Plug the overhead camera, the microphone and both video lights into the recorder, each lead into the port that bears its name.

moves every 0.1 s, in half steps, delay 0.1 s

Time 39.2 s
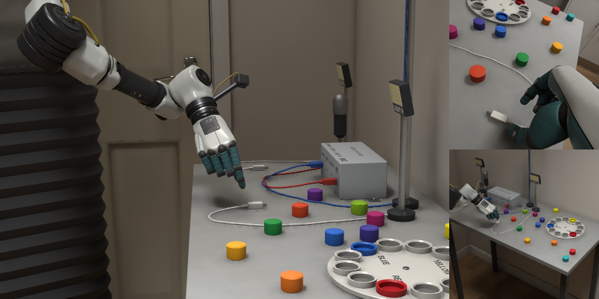C511 R505575569534594504511500401020t515523624i515571626m507544574r490540566l478539560e421502554

hold
R511512501499500498500t500502499i500497499
R523530502499500496500t500506499i500492498m500500499r500500499l500500499
R527546504501500494500t500502500i500497500m499500500r500500501l501500500
R524548504501500494500t500502500i500498500r500501500l501500500
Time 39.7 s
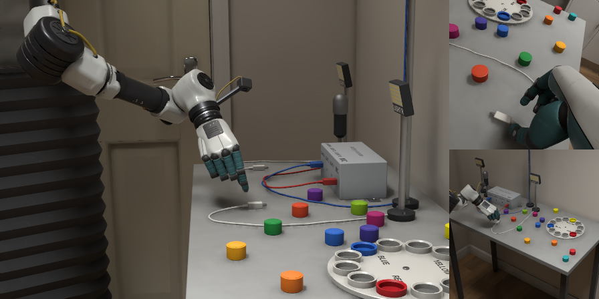C511 R507578569535593504511500401016t515525624i515568625m507544574r490540565l478539560e418510559

R514542504t500498501i500502501m500500501r500500501
R507530505500502497500t500499500
R501516504
R500504503
hold
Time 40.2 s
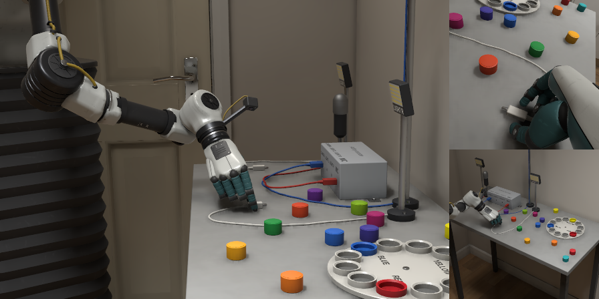C511 R511587570538592504510500401015t515526624i515568626m506543574r490540566l479539560e416522569

R500502500500500500500t499500501
hold
Ri499499499
R498502501
R500500500
Rt499499500
